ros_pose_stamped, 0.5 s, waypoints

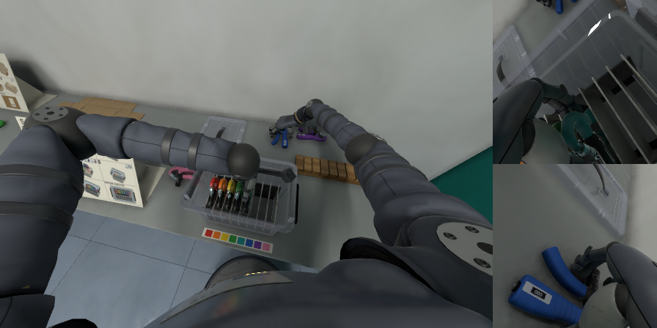R 680 -339 17, 12 -6 -99, 45 90 0, 74, tips 15 2 124, 24 92 126, 7 91 125, -10 40 66, -21 40 59. L 362 -81 139, -21 18 -96, -87 42 27, 51, tips 15 -13 124, 24 -80 126, 6 -78 126, -10 -43 56, -22 -42 51. Base. Camera 122 -18 620, 57 -14 -81, -24 -97 0
right_pose: {position: {x: 0.6802, y: -0.3394, z: 0.0165}, orientation: {x: 0.228, y: 0.971, z: -0.015, w: 0.066}}
right_gripper: {position: 0.0745}
right_thumb: {thumb_x: 0.0151, thumb_y: 0.0020, thumb_z: 0.1243}
right_index: {index_x: 0.0240, index_y: 0.0916, index_z: 0.1255}
right_middle: {middle_x: 0.0065, middle_y: 0.0914, middle_z: 0.1253}
right_ring: {ring_x: -0.0098, ring_y: 0.0401, ring_z: 0.0662}
right_little: {little_x: -0.0210, little_y: 0.0396, little_z: 0.0592}
left_pose: {position: {x: 0.3616, y: -0.0807, z: 0.1385}, orientation: {x: 0.522, y: -0.841, z: -0.132, w: 0.046}}
left_gripper: {position: 0.0510}
left_thumb: {thumb_x: 0.0147, thumb_y: -0.0126, thumb_z: 0.1245}
left_index: {index_x: 0.0245, index_y: -0.0796, index_z: 0.1256}
left_middle: {middle_x: 0.0060, middle_y: -0.0776, middle_z: 0.1256}
left_ring: {ring_x: -0.0099, ring_y: -0.0431, ring_z: 0.0556}
left_little: {little_x: -0.0217, little_y: -0.0415, little_z: 0.0506}
base: {forward: 0.0000, left: 0.0000, turn_left: 0.000}

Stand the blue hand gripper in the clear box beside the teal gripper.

right_pose: {position: {x: 0.6799, y: -0.3398, z: 0.0161}, orientation: {x: 0.225, y: 0.972, z: -0.012, w: 0.068}}
right_gripper: {position: 0.0750}
right_thumb: {thumb_x: 0.0152, thumb_y: 0.0023, thumb_z: 0.1243}
right_index: {index_x: 0.0239, index_y: 0.0918, index_z: 0.1255}
right_middle: {middle_x: 0.0065, middle_y: 0.0916, middle_z: 0.1253}
right_ring: {ring_x: -0.0099, ring_y: 0.0402, ring_z: 0.0658}
right_little: {little_x: -0.0207, little_y: 0.0396, little_z: 0.0592}
left_pose: {position: {x: 0.3630, y: -0.0831, z: 0.1285}, orientation: {x: 0.522, y: -0.841, z: -0.135, w: 0.043}}
left_gripper: {position: 0.0359}
left_thumb: {thumb_x: 0.0176, thumb_y: -0.0426, thumb_z: 0.1185}
left_index: {index_x: 0.0205, index_y: -0.0626, index_z: 0.1226}
left_middle: {middle_x: 0.0072, middle_y: -0.0645, middle_z: 0.1216}
left_ring: {ring_x: -0.0101, ring_y: -0.0429, ring_z: 0.0556}
left_little: {little_x: -0.0213, little_y: -0.0416, little_z: 0.0507}
base: {forward: 0.0001, left: 0.0000, turn_left: -0.001}
